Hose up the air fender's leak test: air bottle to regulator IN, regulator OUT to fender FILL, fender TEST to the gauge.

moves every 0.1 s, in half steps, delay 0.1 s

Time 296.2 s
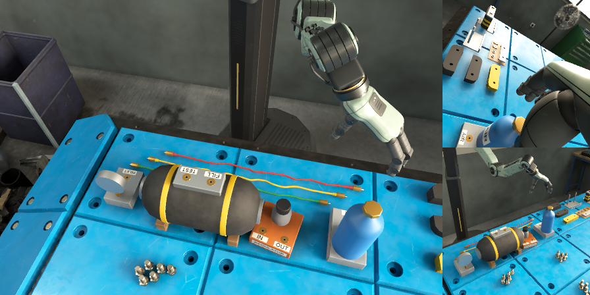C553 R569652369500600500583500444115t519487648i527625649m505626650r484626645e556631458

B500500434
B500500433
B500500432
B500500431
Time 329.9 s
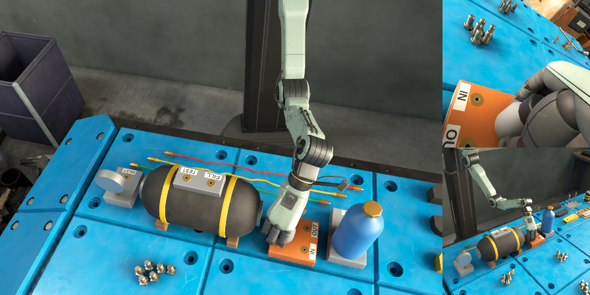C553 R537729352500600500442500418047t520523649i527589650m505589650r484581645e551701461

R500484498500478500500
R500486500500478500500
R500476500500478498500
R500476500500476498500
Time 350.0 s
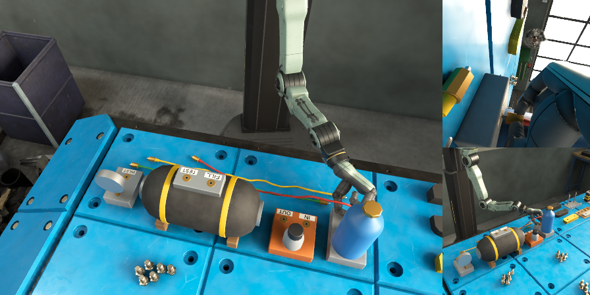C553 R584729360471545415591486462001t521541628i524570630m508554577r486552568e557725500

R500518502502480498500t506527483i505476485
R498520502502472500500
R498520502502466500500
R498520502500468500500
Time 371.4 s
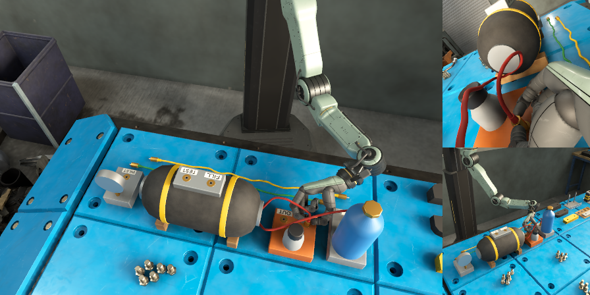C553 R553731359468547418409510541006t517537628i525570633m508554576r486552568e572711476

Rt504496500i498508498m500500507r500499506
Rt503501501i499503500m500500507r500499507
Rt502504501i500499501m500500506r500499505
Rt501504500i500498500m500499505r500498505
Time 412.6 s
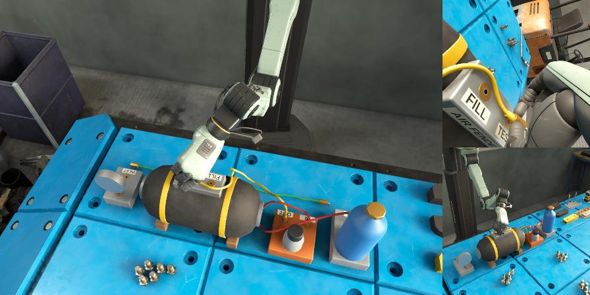C553 R468692376447583517464496407002t521541629i524570633m508555576r486552568e527696460

R496504500502520500500t502510495i502490495
R496504498500520500500t502509495i502491495
R498504500500516502500t501506497i501494497
R500504500500510502500t502504499i501496498m500499501r500499501
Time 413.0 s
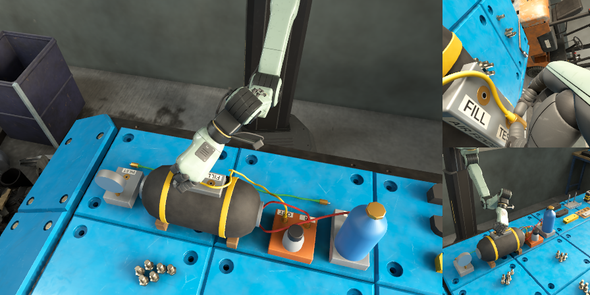C553 R467692376450583523454497411002t520541628i524570632m508555576r486552568e527693458

R500506500t502504499m500499503r500499502
R500508500m500499504r500499503
R500510500
hold
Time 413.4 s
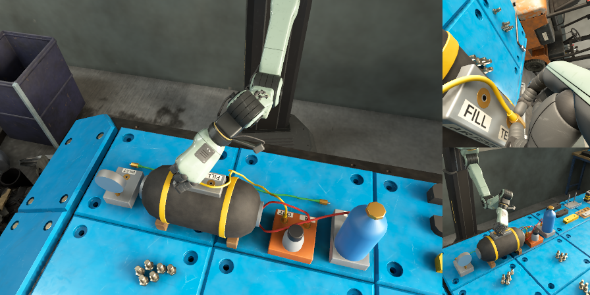C553 R467693376450583525450496414002t520540628i524570632m508553578r486551569e528693457

R500510498t502505498i500495497
hold
Ri501495498
hold
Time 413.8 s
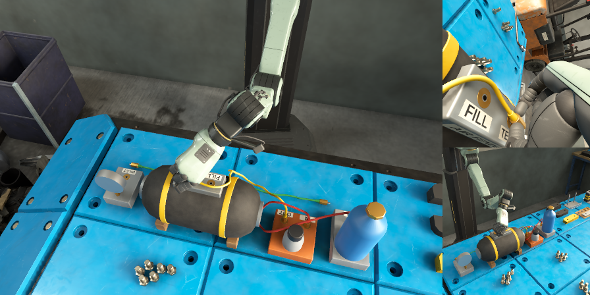C553 R467693376450583525450496414003t520540628i524570632m508553580r486551571e528693458

hold
Rt503509496i502491496r500499501
R500508498t503515494i502486493
R500502498t504520490i503481489m500500499r500500499
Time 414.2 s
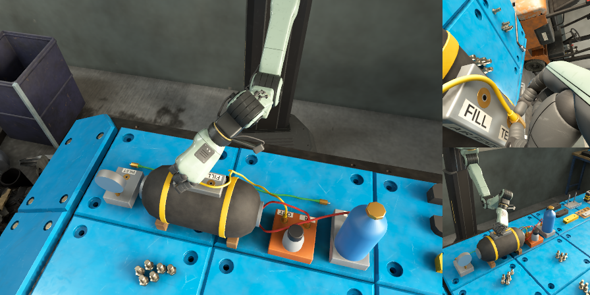C553 R467693376450583525450496414003t521540628i525570632m508553580r486551571e528693458

R502494498m500500498r500501497
R502486500496502500500m500500497
R504480500490506498500t504517491i502482489m500501497r500501498
R506482502480512493500t503513494i500486492m500501497r500501498
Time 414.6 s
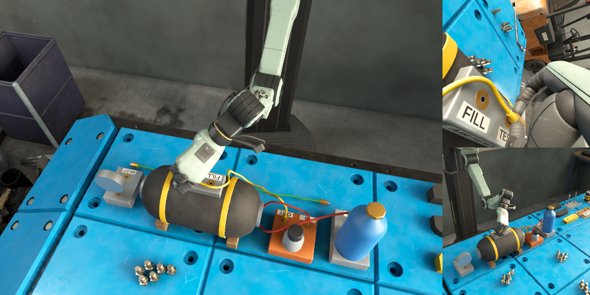C553 R467692376450583524449495414001t521541628i527570632m508553578r486551569e528693457

R508486500472520491500t503509496i500489494
R510492500466526491500
R512492500460528491500
R512496502460526491500
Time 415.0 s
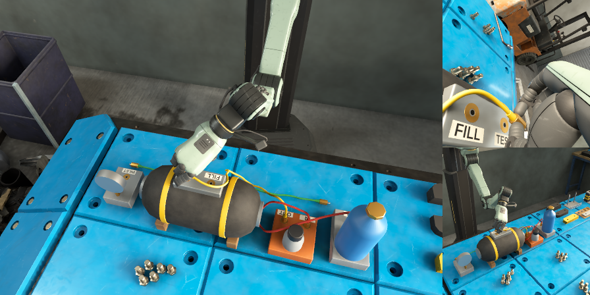C553 R469689376458590513437482424003t521541629i524570632m508554575r486552567e529694458

R512494502460526489500
R512496502460528489500
R512496500460528489500
R514498500460528489500t503512495i502488494m500500501
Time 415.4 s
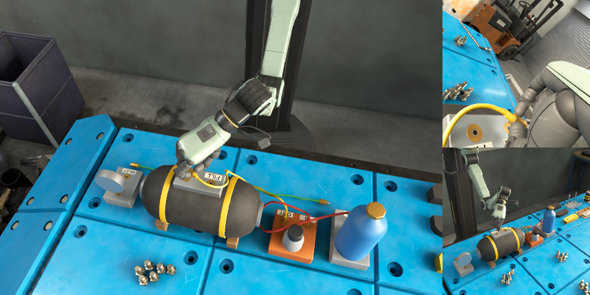C553 R473688375467594492421468447002t521541628i524570632m508554575r486552567e531699462

R514498500460528491500t503514494i503486493
R514500500460528491500t503515492i503485491
R516500499460528489500t503517491i503484490
R516500499460528489500t504519490i504482489
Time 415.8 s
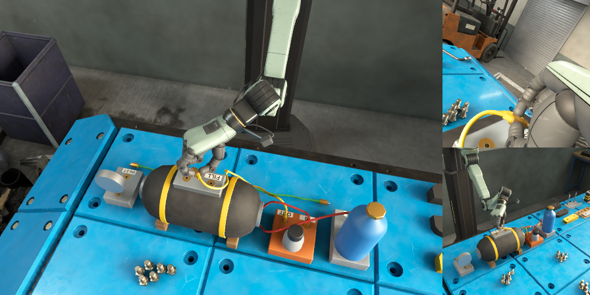C553 R476687374470591470410463476002t521541629i524570632m508554576r486552567e534704466

R516500499460528489500t504520489i504481488
R516500501460528489500
R516500499460528489500
R516502497460528489500
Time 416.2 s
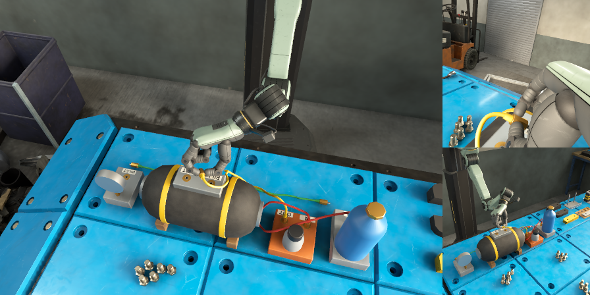C553 R479687373469581450405468507002t521541629i524570632m508554576r486552567e538707469

R514504496462528489500
R514504496462528489500
R514504496464526491500
R514504494464524491500
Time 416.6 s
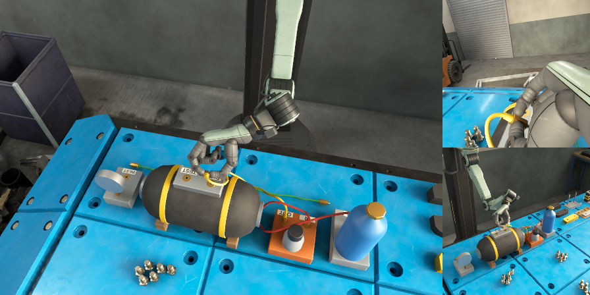C553 R482687372463566434408483534002t521541629i525570632m508554576r486552567e542709471

R512504494466522491500
R508504496476518493500
R506504498484512495500
R504502500492506496500
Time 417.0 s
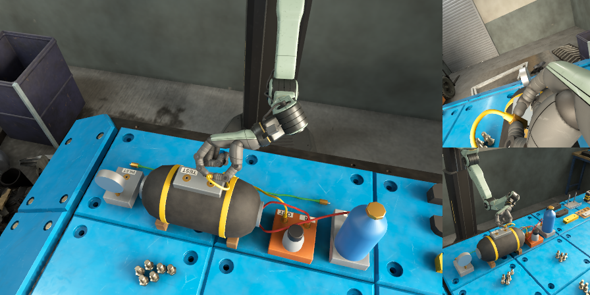C553 R485687371455552427414498551002t521541629i525570632m508554576r486552567e545709471

hold
hold
hold
hold
hold
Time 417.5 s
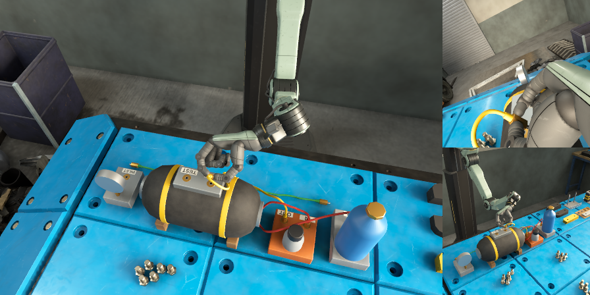C553 R485688371454550426416502553002t521541629i525570632m508554576r486552567e545709470

R500498504504496502500
R500496512510490504500
R497492524520482507500
R497490532528474511500
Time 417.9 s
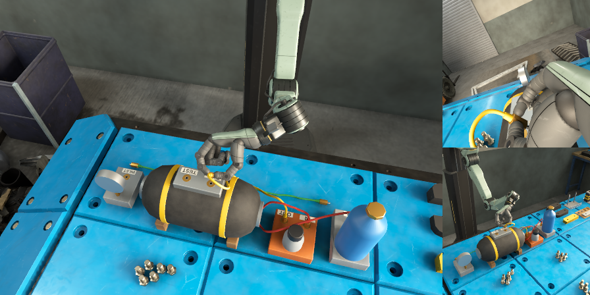C553 R485687373457553427413497549002t521541629i525570632m508554576r486552567e545710472

R497490538532468513500
R496494544534466513500
R496502548536464513500
R498510552536464513500
